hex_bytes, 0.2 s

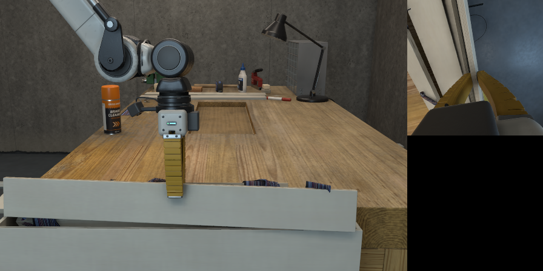R -54 314 780, 1 99 -11, -5 -11 -99, 9. Camera 478, 0 24 97, 100 0 0

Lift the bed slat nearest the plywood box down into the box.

800800800800800800F84
